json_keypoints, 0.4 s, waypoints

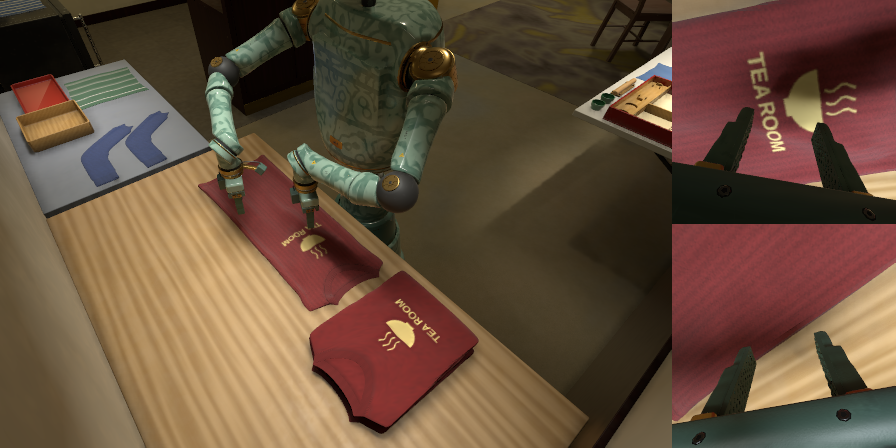R 469 -76 103, 0 0 -100, 42 91 0, 55. L 339 100 97, 0 0 -100, 42 91 0, 55. Base. Camera 810 786 949, -44 -52 -73, -77 64 0
{"right": {"points": [469.1, -76.5, 222.9, 453.4, -110.5, 102.8, 485.1, -42.0, 103.0]}, "left": {"points": [339.7, 100.0, 216.8, 355.1, 134.2, 96.8, 323.7, 66.4, 96.7]}, "base": [0.0, 0.0, 0.000]}

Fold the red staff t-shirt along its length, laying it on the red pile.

{"right": {"points": [443.7, 6.6, 174.4, 444.1, -30.8, 54.3, 444.7, 44.7, 54.5]}, "left": {"points": [290.8, 6.5, 170.0, 289.9, 43.8, 50.0, 289.6, -31.0, 50.0]}, "base": [-0.1, 0.0, 0.000]}
